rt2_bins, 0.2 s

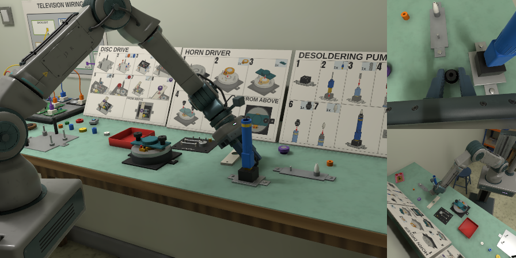R 383 -530 30, -27 -61 -74, -91 41 0, 24. Base. Camera -769 -611 518, 93 19 -32, 18 -98 -8

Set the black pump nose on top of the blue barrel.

0 128 124 150 128 128 131 254 128 128 128
